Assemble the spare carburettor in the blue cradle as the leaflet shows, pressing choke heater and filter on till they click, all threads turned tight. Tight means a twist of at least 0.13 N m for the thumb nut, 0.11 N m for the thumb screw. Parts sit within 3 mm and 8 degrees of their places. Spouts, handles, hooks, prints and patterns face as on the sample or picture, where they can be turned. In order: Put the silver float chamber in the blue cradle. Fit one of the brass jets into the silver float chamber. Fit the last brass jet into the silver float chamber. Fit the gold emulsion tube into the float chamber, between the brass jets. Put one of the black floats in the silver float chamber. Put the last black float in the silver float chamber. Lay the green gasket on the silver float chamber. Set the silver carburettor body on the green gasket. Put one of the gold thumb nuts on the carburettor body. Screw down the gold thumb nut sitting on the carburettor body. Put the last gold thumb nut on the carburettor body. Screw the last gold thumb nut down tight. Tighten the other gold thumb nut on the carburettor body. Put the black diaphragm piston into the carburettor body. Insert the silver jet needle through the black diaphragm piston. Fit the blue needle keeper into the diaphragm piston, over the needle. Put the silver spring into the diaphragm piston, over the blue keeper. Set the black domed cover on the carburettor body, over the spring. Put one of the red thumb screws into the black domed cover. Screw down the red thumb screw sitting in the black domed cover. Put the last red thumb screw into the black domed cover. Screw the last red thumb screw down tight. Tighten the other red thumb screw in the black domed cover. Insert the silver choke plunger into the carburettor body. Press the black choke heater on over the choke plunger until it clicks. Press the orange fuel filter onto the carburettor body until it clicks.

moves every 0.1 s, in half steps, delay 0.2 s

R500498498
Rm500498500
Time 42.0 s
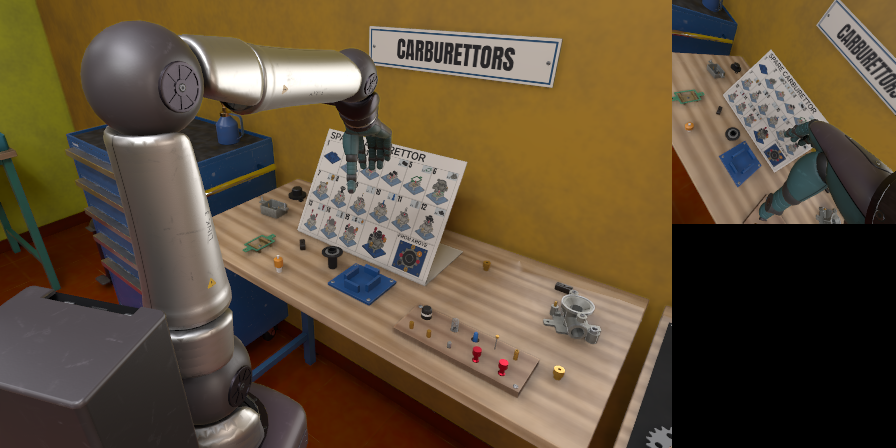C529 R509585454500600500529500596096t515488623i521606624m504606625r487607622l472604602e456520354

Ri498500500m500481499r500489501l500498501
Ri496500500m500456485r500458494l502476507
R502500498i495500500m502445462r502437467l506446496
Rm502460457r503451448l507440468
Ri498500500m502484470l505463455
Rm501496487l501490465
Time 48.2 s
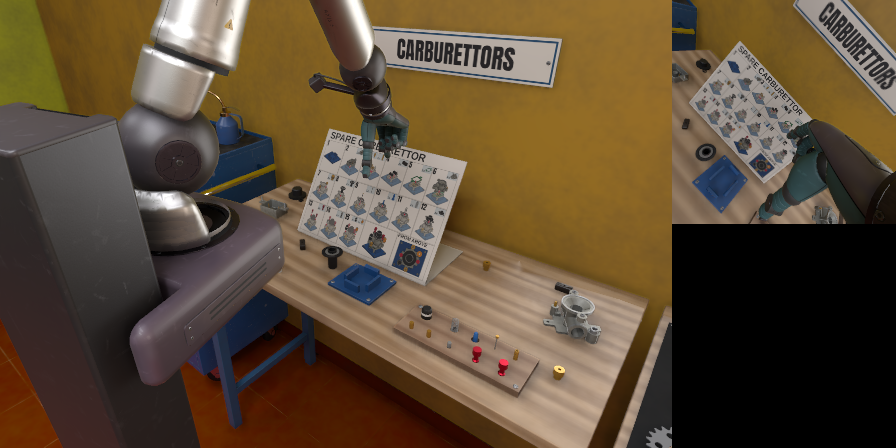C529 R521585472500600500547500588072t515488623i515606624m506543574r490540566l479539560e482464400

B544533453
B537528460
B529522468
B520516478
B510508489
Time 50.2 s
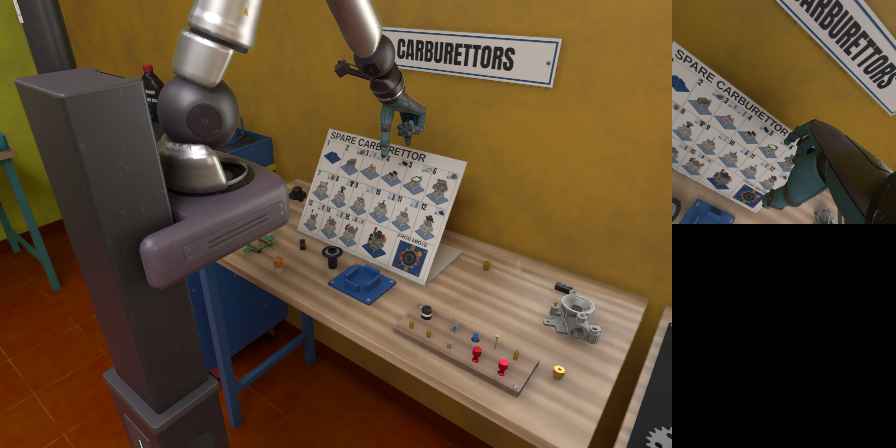C529 R530586497500600500565500576048t515503626i516588627m506543574r490540566l478539559e481464432

R401532583500498500500e512522557
R401534581500496500500e512526563
R401534581
R401534581
R401534581502498500500i500501500
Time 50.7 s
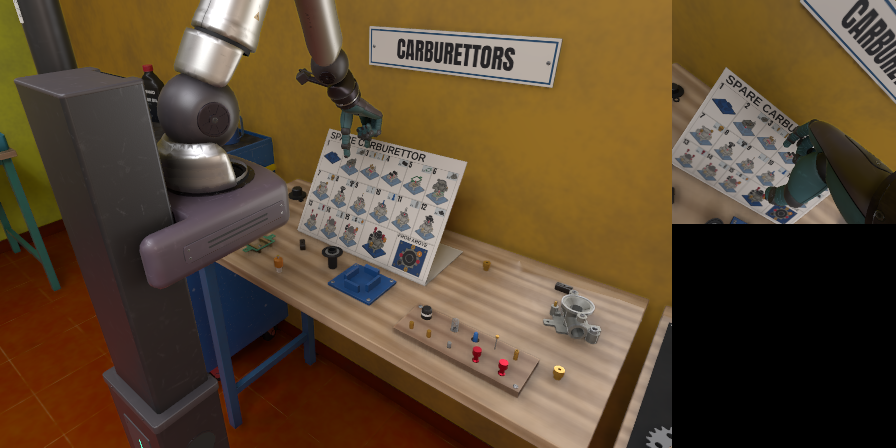C529 R507594517500600499563501578046t515505625i515588625m506543574r490540566l478539560e482469448

R401532583502496500500
R403532580
R403532580e487548581
R403534580500498500500
R403534580500496500500
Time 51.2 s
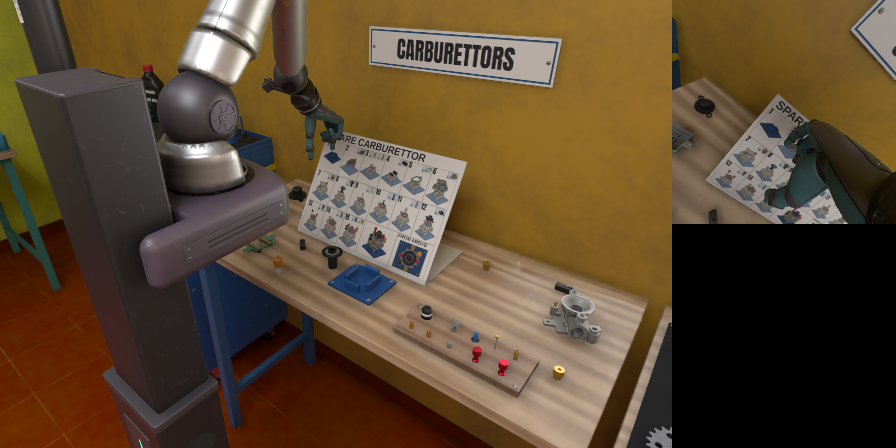C529 R487601534500600500562500579047t515504625i515589625m506543574r490540566l478539560e481475462

R403534580
R404538578
R408548575502498500500
R415564570502496500500
R427582561
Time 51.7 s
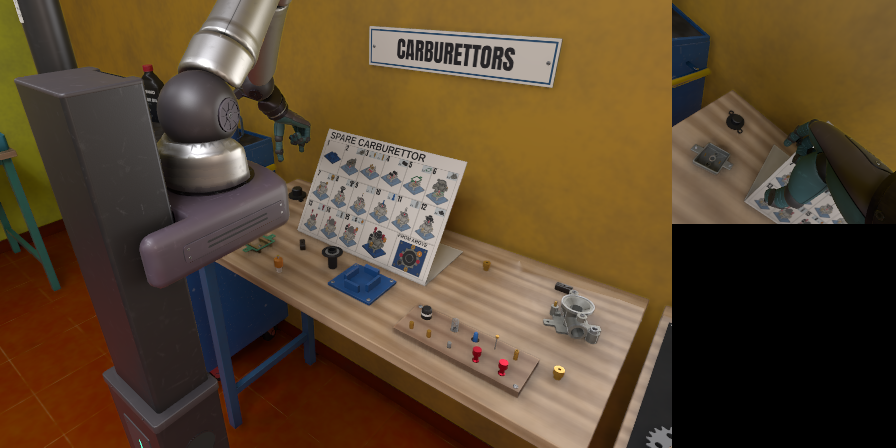C529 R463610554500600499560500580047t515504625i515589625m506543574r490540566l478539560e473490483

R444600545
R462610531502498500500
R479604515
R489590504
R498570498500498500500
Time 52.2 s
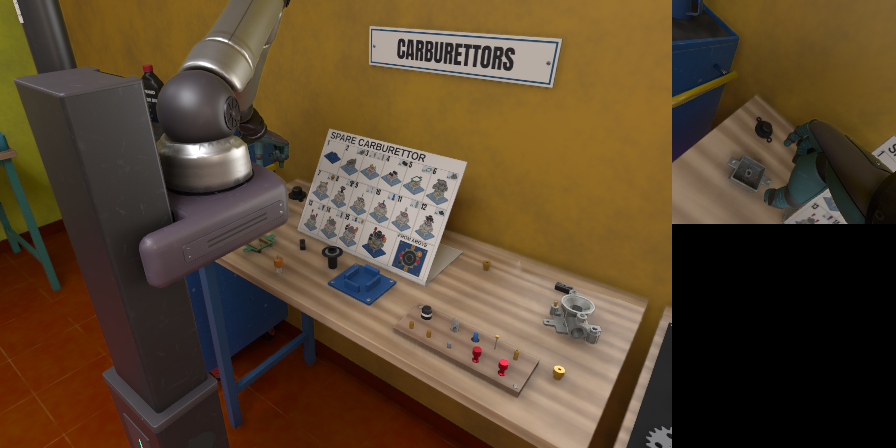C529 R449630566501600500558500581047t515504625i515589625m506543574r490540566l478539560e466511497

R499554496
R502538498
R502526498
R502512498
hold
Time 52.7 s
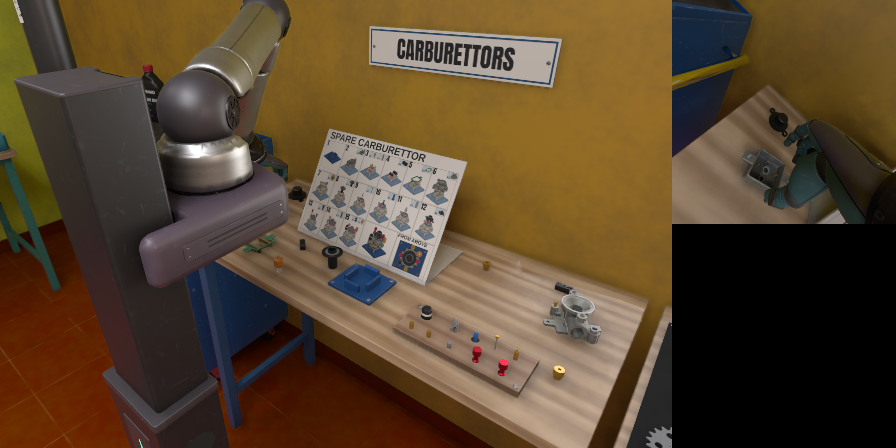C529 R449645566500600499558500582047t515504625i515589625m506543574r490540566l478539560e464520501

R499500496
hold
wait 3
R501496496
hold
R501496496
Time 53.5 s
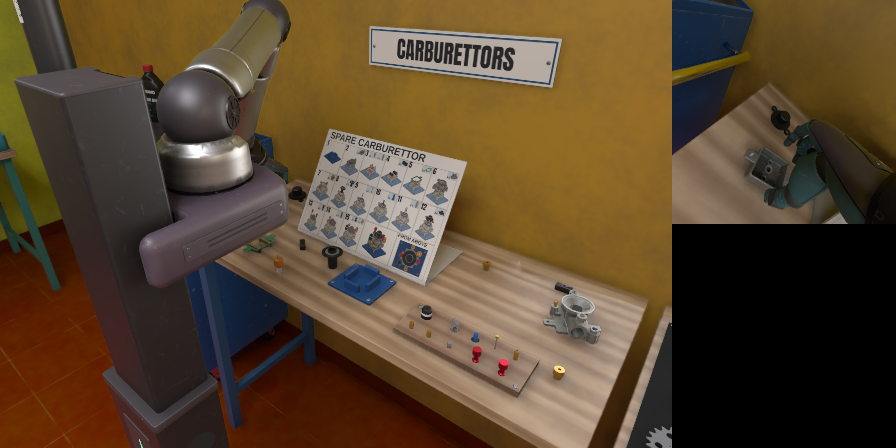C529 R449646566500600500558500582047t515504625i515589625m506543574r490540566l478539560e464521501

hold
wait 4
R501510496502498502500
R503522495
R503532495
R502532500
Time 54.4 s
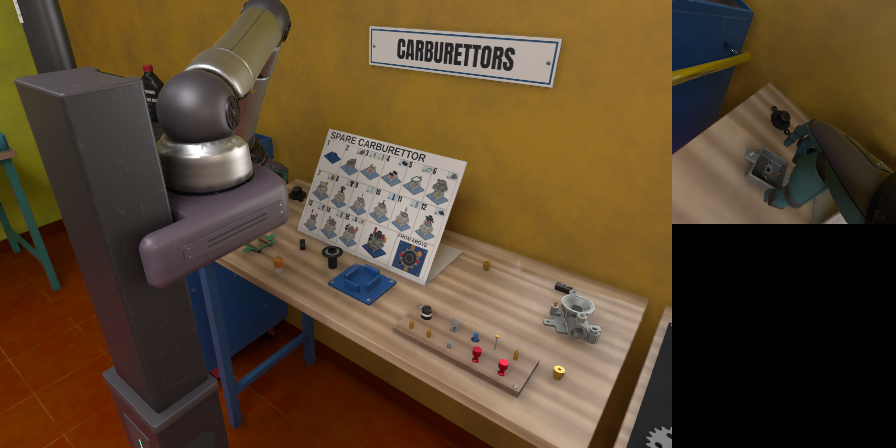C529 R449647566500600500557500582047t515504625i515589625m506543574r490540566l478539560e464522501

R500532498
R502528498
R501518496
hold
hold
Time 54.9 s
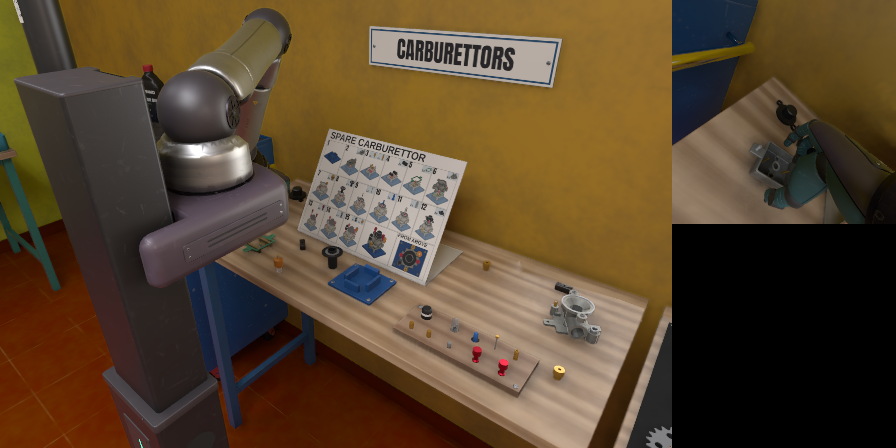C529 R449654566500600500557500582047t515504625i515589625m506543574r490540566l478539560e464528503

Rt500503500i500495500
hold
Ri500495500
Rt500503500i500495500
Ri500495500
Rt500503500i500495500
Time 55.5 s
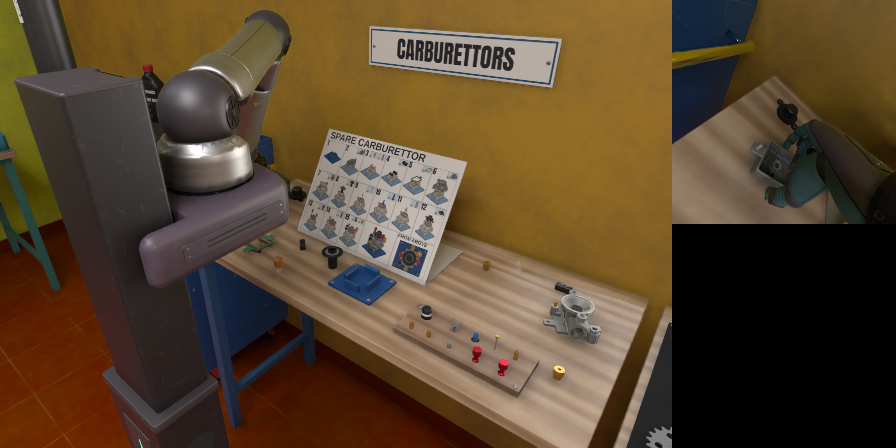C529 R449654566500600500557500582042t515507625i515584625m506543574r490540566l478539560e464528503

Rt500503500i500495500
Ri500495500
Rt500503500i500495500
hold
Rt501513499i501487498m500500498r500500498l500500498
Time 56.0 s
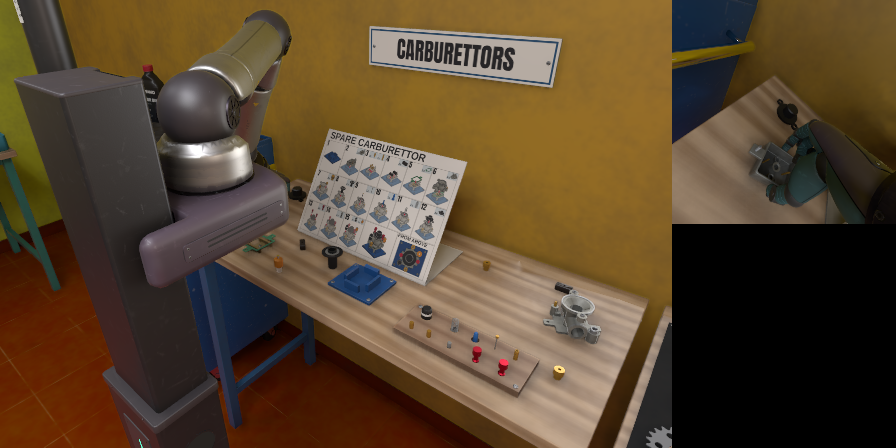C529 R449654566500600500557500582035t515510625i515577626m506543574r490540566l478539560e464528503

Rt502523497i503478495m500500497r500500497l501500497
Rt502526495i503475493m500500497
Rt502528495i503473493m500500497r500500497l501501497
Rm500500497r500500497
Rm500500497r500500497l500500498
Rm500500497r500500497l500500498
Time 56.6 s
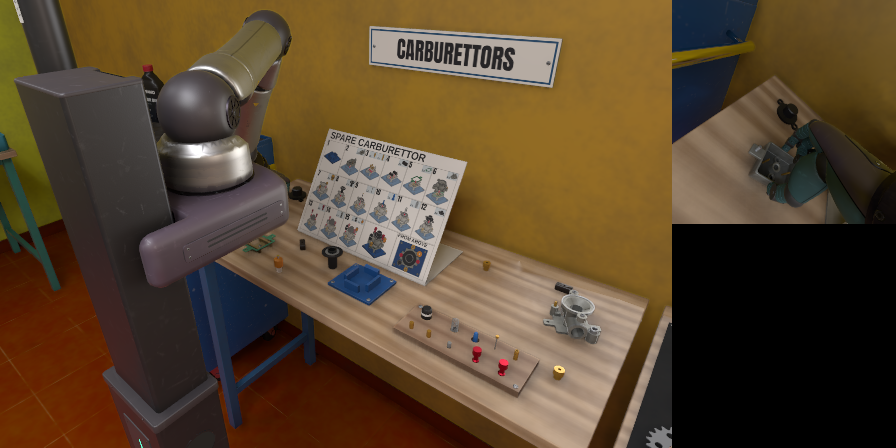C529 R449654566500600500557500582032t515512625i515575625m506544569r490540561l479540555e464528503

hold
R500494498m500500497r500501497l500501498
R500478498500496500500
R499454494500490500500
R494424481500480500500m500501498r499501499l500501499e520432479
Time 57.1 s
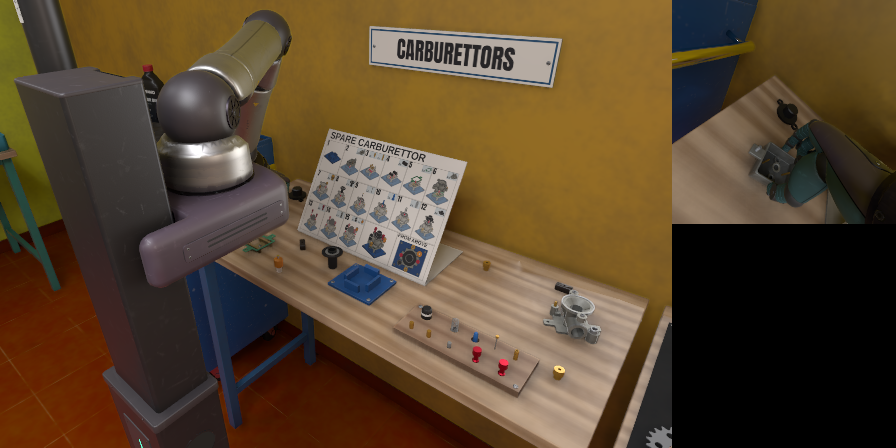C529 R449654566500600500557500582032t515512625i515575625m506544565r490541558l479540553e464528503

R486406462500470500500e526410468
R479418431500462500500e533412462
R478444400500458500500r500501499l500500499
R505474380500458500500
R533486378500458500500
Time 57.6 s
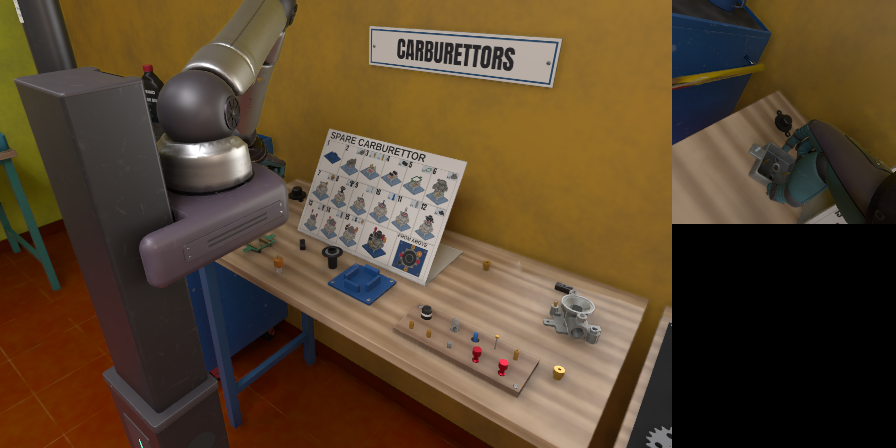C529 R447639558500600501540499592033t515512625i515575625m506545563r490542557l478542551e468513498

R562494382498458500500e614482441
R575496385498458502500
R583496390500458502500
R585496394500458502500
R586496395500458500500
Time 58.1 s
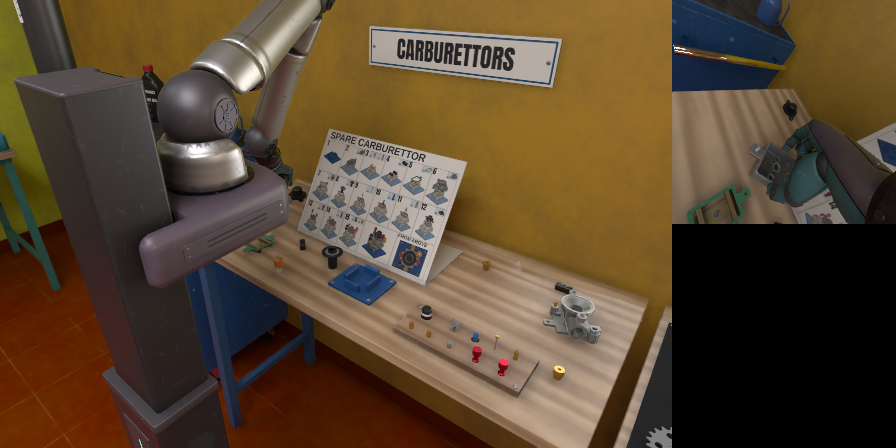C529 R458636530500600500505500600033t515512625i515575625m506545563r490543556l478542551e494506482

R588496397500458500500
R588496397500458500500
R590498397500458500500
R592498396500458500500
R593498398500458500500
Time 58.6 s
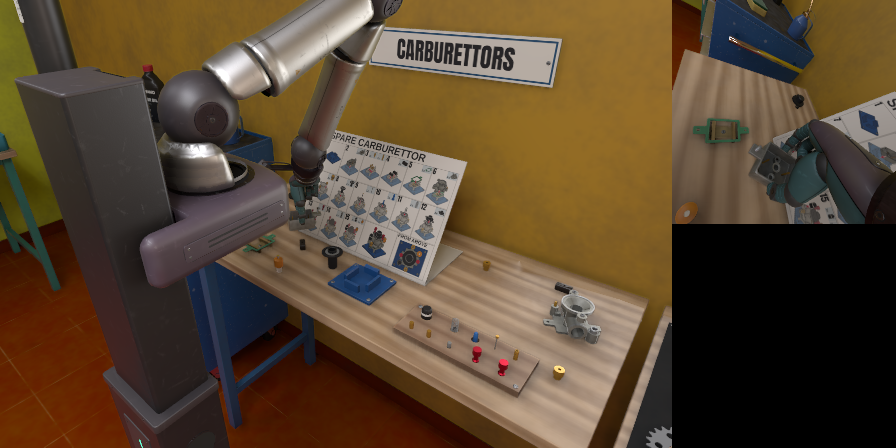C529 R478636508500600500473500596033t515512625i515575625m506545563r490543556l478542551e519507453

R593496398500458500500
R592498396500458500500e534582268
R593502398500458500500e508586292
R587508401500460500500e489580337
R574518414498464500500
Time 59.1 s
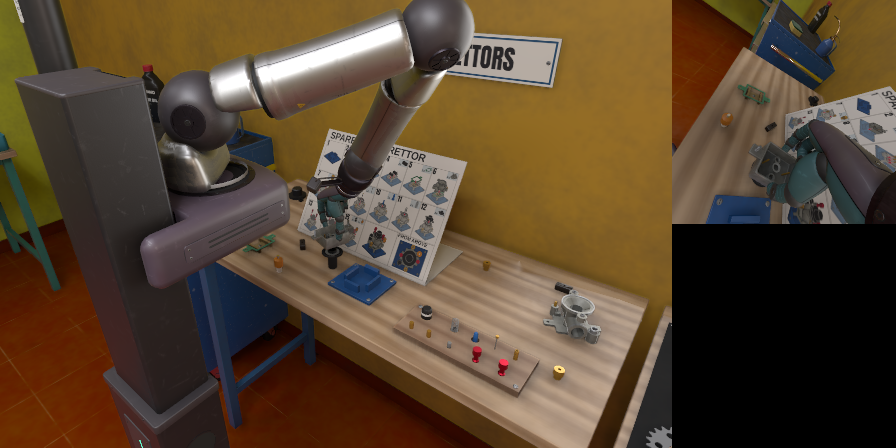C529 R498635486500600500444500583033t515512625i515575625m506545563r490543556l478542551e532521405

R559526430498470500500
R539532453498476500500
R522536471498482500500
R509532486500486500500
R503526495500490500500
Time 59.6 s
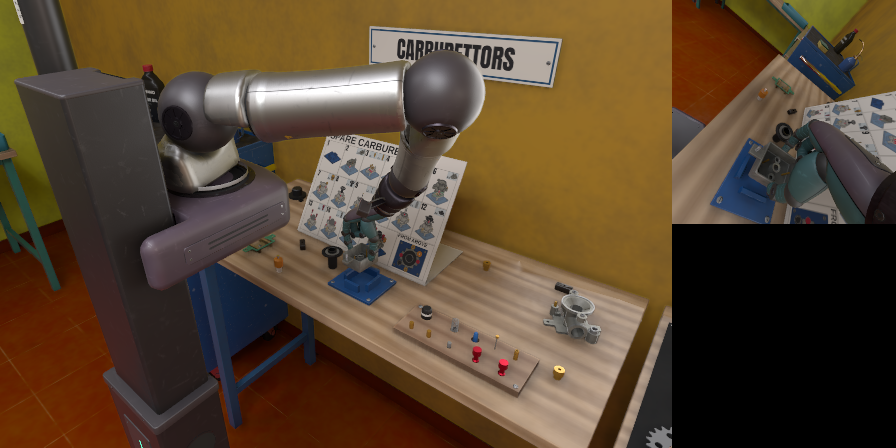C529 R511641472500600500427500568033t515512625i515575625m506545563r490543556l478542551e529534388

R498516498
hold
Rt501528495r500501500
hold
hold
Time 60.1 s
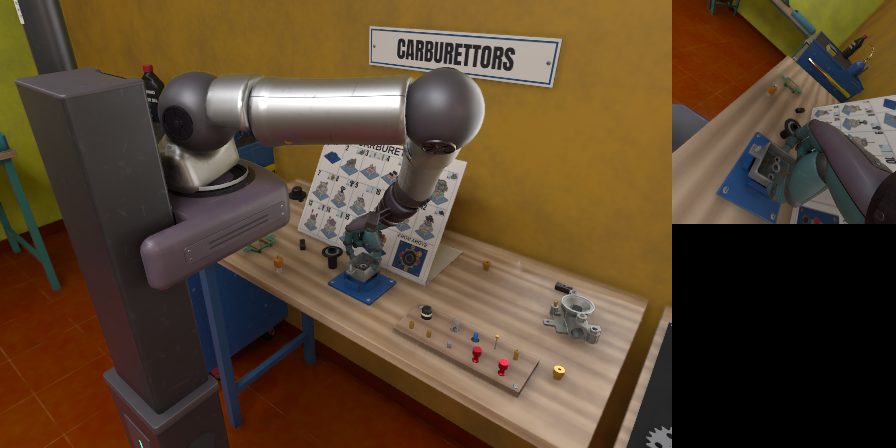C529 R512645471499600500424500565033t515512625i515575625m506545563r490543556l478542551e530537389

hold
hold
R496498501
hold
hold
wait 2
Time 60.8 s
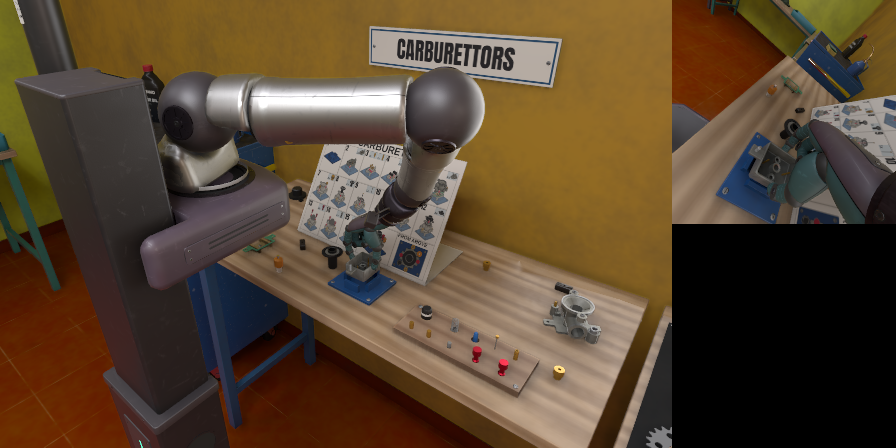C529 R511645472500600500424500565033t514512625i515575625m506545563r490543556l478542551e530537389

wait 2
R498500500
R496506501498502500500
R497510503498502502500
R497512503
R498510500
R498510498
R498512498
R496512501
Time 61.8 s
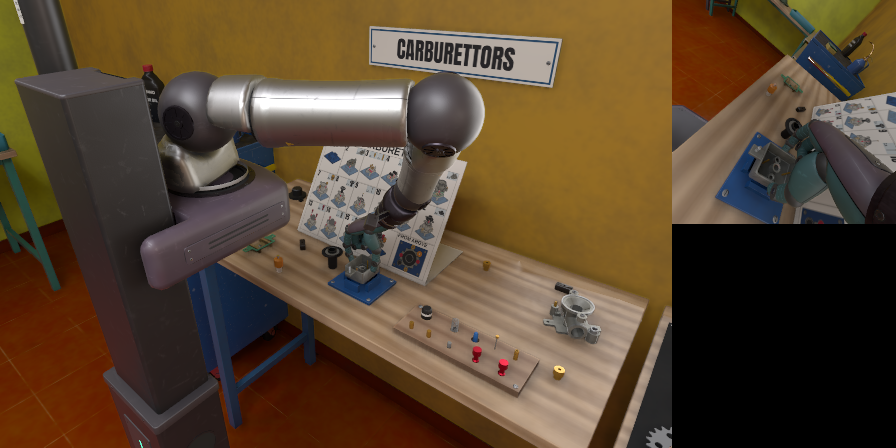C529 R511647472498600499425499566033t514512625i515575625m506545563r490543556l478542551e531539390

R498512500
R498512498
R498512498
R498512498
R498510498
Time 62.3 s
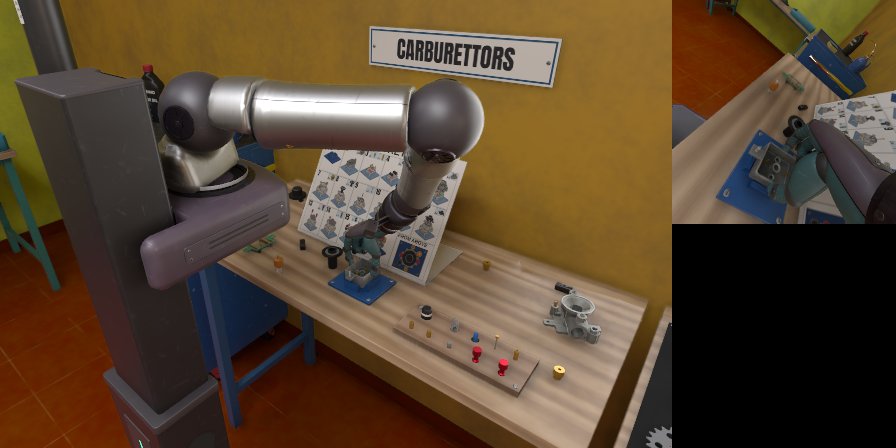C529 R511651472498600499425499566033t514512625i515575625m506545563r490543556l478542551e531542391

hold
hold
hold
Rt501514499i502486498
R498500500t501500500i500499500
Rt500498500i500502500
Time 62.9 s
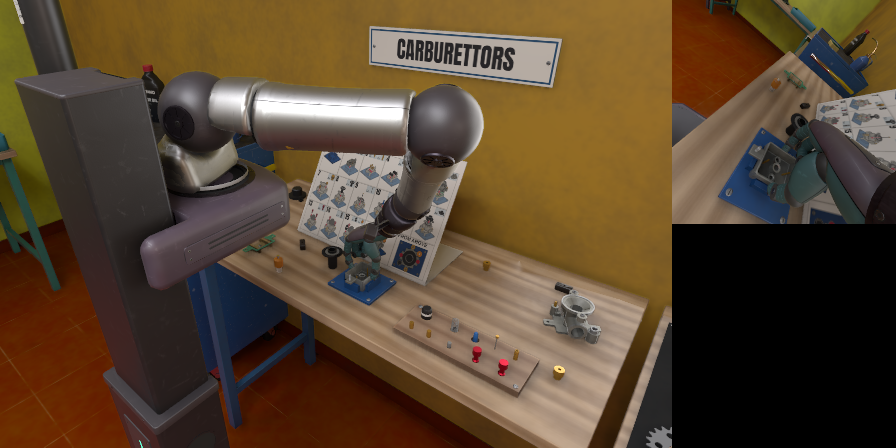C529 R511652472498600499425499566033t514512625i515575625m506545563r490543556l478542551e531543391

Rt500496500i500504500
Rt500492500i500512500m500499503r500499502l500499501
Ri500513500m500500506r500500504l501498505
Rt500499500i500508500m500499507r500499504l500499504
Ri500501500m500500506r500497504l501498504
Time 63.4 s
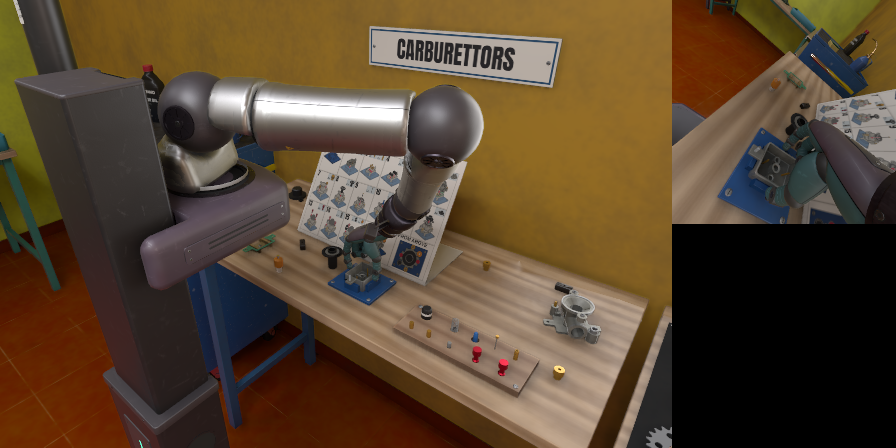C529 R511652472498600499425499566047t514504625i515586626m506544566r490543558l478540552e531543391

Rm500500505r500497504l501499504
Rt501502500r500499504l501500504
Rm500500502r500501503
Rr500500502
Rl500500501
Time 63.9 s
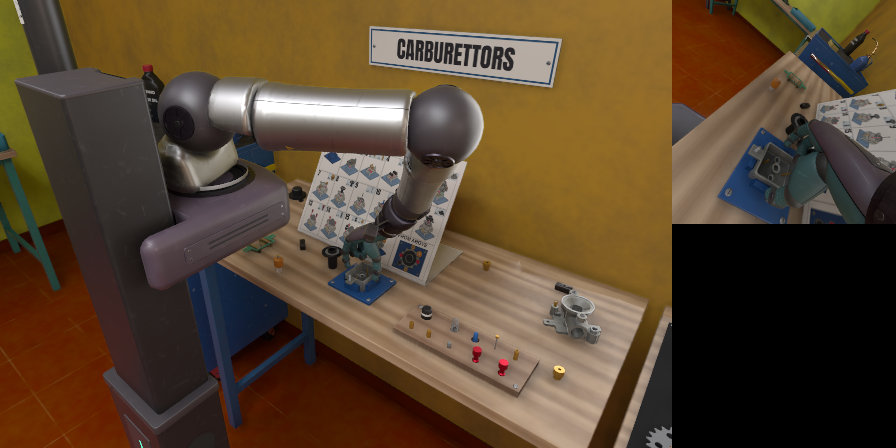C529 R511652472498600499425499566045t515506625i515588626m506544574r490540564l479539559e531543391

Rr500500501
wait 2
R498480498
R498460498500502500500t500504500i500496500
R498438498500506500500t500510500i500490500
R502426491500510500500t500510500i500489500
R516422468500518500500t500509500i500489500
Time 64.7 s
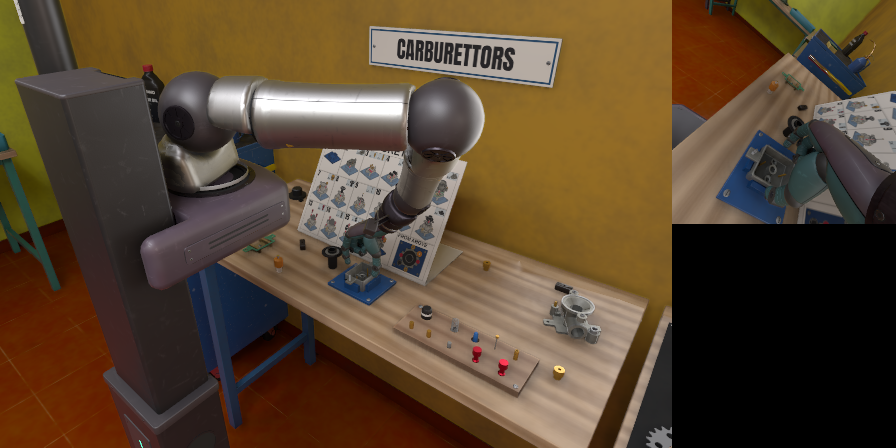C529 R511647472498600499425499567038t515510625i515583626m506544574r490540566l479539560e531538390

R530428440500526500500t500509500i500487500e456442418
R543454413500530498500t500509500i501487500e443462398
R550484399500532498500t500510500i500493500e439484397
R555510394500532500500t500502499i500496499e441502406
R557522394500530500500t500510497i501488496m500500499r500500499l500500499e443512418
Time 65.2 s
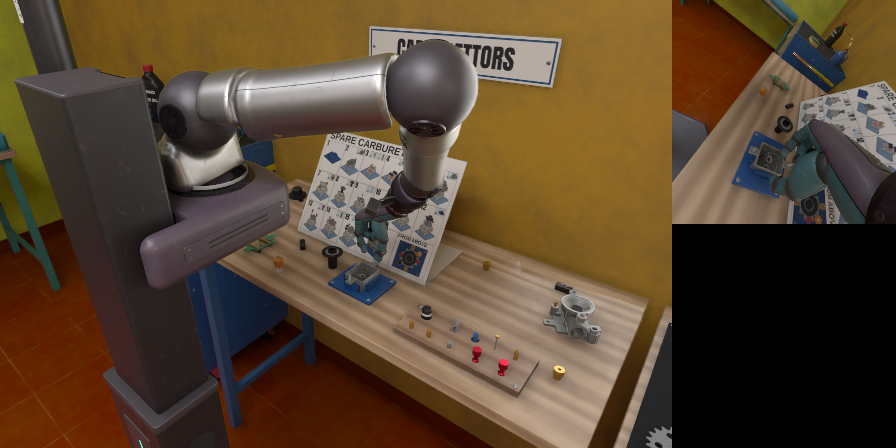C529 R518634459499600500439500579014t515525625i515565626m506544574r490540566l479539560e521528373

R555528396500530500500t500503499i500496499m500500501r499500500l501500500
R550532401500528498500t501511498i502490498m500500498r500500498l500500498
R543530417500526498500t502517495i503486495m500500497r500500497l500500497
R535530433500520498500t500499501i499505501m500500501r500500501l500500501
R523528454500516500500m500500502l500500502
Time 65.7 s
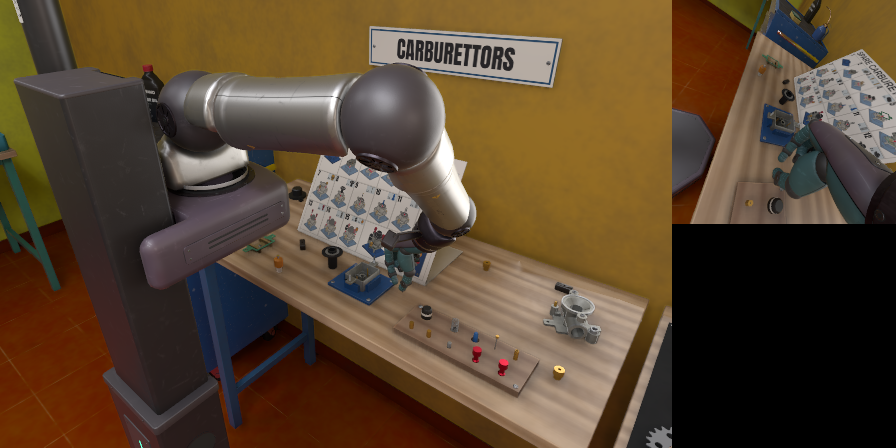C529 R530640437499600500458500591000t516538622i518551622m506544572r490540564l479539558e509531357

R516526468500512498500i498510503r500500502
R510522481498508498500i499504501
R504518489498506498500
R501512496
R498506498500502500500
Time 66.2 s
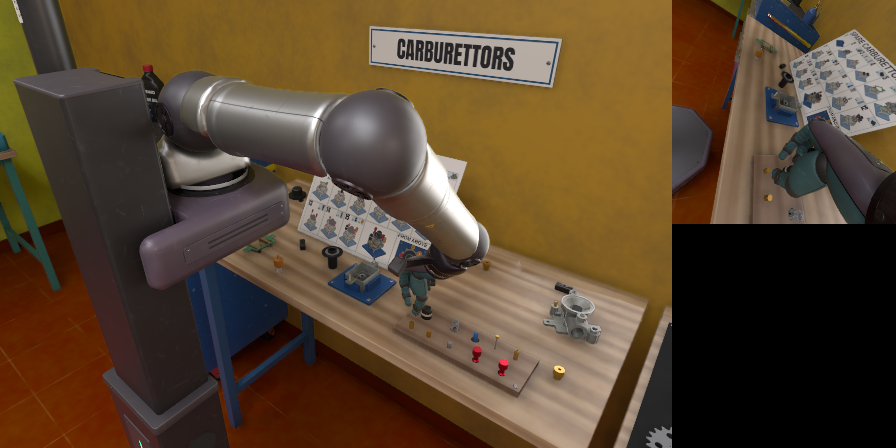C529 R534646429500600500467500594006t515532624i515562625m506544574r490540566l478539560e507535354

R498500500
hold
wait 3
R498500502
hold
hold
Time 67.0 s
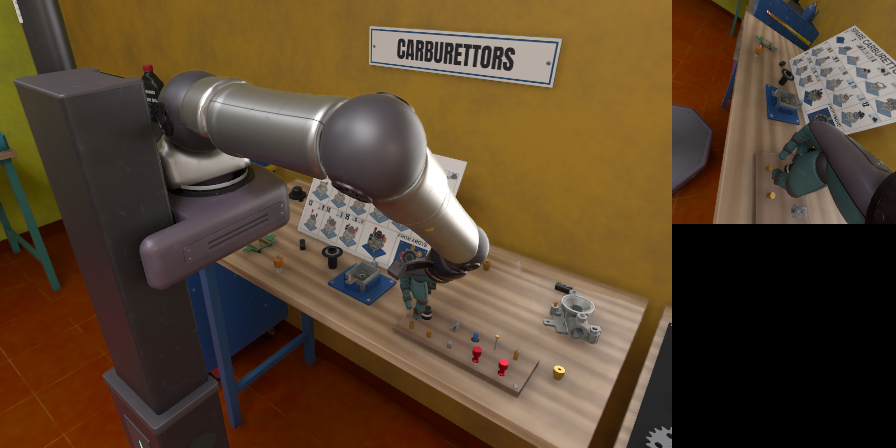C529 R534647429500600500468500595007t515531624i515562625m506544574r490540566l478539560e506536353

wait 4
R498518500
R498534500
R498546500
R498542500
R498528500
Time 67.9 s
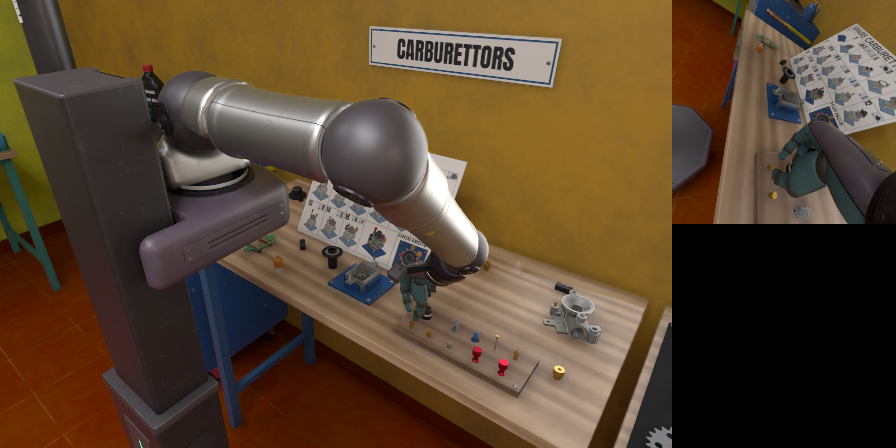C529 R534649429500600500468500595007t515531624i515562625m506544574r490540566l478539560e507538354

hold
R498502502
Rt499504500i500496500
hold
Rt500504500i501496500
